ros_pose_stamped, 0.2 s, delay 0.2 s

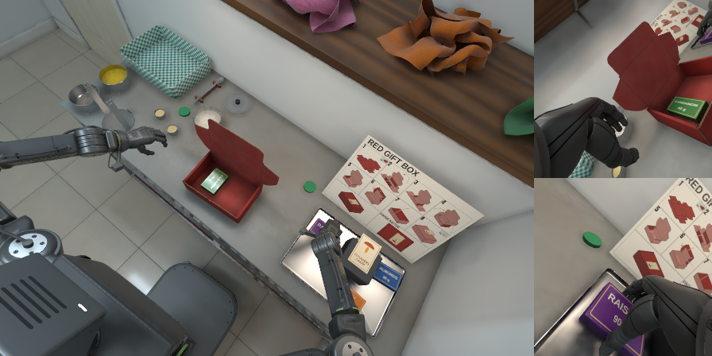R 592 -307 23, 0 0 -100, 100 -10 0, 74, tips 12 -5 105, 17 81 105, 3 83 105, -10 84 102, -23 81 89. L 459 317 189, 25 -9 -96, -91 33 -26, 36, tips 13 -15 104, 18 -63 105, 3 -64 106, -10 -64 102, -23 -66 92. Base. Camera 257 -178 967, 38 16 -91, 55 -83 8
right_pose: {position: {x: 0.5922, y: -0.3070, z: 0.0231}, orientation: {x: -0.741, y: -0.671, z: -0.001, w: 0.000}}
right_gripper: {position: 0.0739}
right_thumb: {thumb_x: 0.0122, thumb_y: -0.0048, thumb_z: 0.1047}
right_index: {index_x: 0.0173, index_y: 0.0811, index_z: 0.1053}
right_middle: {middle_x: 0.0030, middle_y: 0.0825, middle_z: 0.1055}
right_ring: {ring_x: -0.0102, ring_y: 0.0835, ring_z: 0.1024}
right_little: {little_x: -0.0233, little_y: 0.0807, little_z: 0.0895}
left_pose: {position: {x: 0.4588, y: 0.3167, z: 0.1889}, orientation: {x: -0.568, y: 0.812, z: -0.108, w: 0.077}}
left_gripper: {position: 0.0357}
left_thumb: {thumb_x: 0.0126, thumb_y: -0.0153, thumb_z: 0.1043}
left_index: {index_x: 0.0180, index_y: -0.0634, index_z: 0.1050}
left_middle: {middle_x: 0.0031, middle_y: -0.0637, middle_z: 0.1056}
left_ring: {ring_x: -0.0101, ring_y: -0.0641, ring_z: 0.1021}
left_little: {little_x: -0.0235, little_y: -0.0658, little_z: 0.0919}
base: {forward: 0.0000, left: 0.0000, turn_left: 0.000}

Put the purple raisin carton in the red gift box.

right_pose: {position: {x: 0.5922, y: -0.3071, z: 0.0232}, orientation: {x: -0.741, y: -0.671, z: 0.000, w: 0.000}}
right_gripper: {position: 0.0650}
right_thumb: {thumb_x: 0.0123, thumb_y: -0.0018, thumb_z: 0.1051}
right_index: {index_x: 0.0172, index_y: 0.0733, index_z: 0.1054}
right_middle: {middle_x: 0.0030, middle_y: 0.0750, middle_z: 0.1055}
right_ring: {ring_x: -0.0101, ring_y: 0.0770, ring_z: 0.1023}
right_little: {little_x: -0.0234, little_y: 0.0728, little_z: 0.0917}
left_gripper: {position: 0.0361}
left_thumb: {thumb_x: 0.0125, thumb_y: -0.0157, thumb_z: 0.1049}
left_index: {index_x: 0.0180, index_y: -0.0633, index_z: 0.1050}
left_middle: {middle_x: 0.0031, middle_y: -0.0638, middle_z: 0.1056}
left_ring: {ring_x: -0.0102, ring_y: -0.0640, ring_z: 0.1020}
left_little: {little_x: -0.0236, little_y: -0.0658, little_z: 0.0919}
base: {forward: 0.0000, left: 0.0001, turn_left: 0.000}
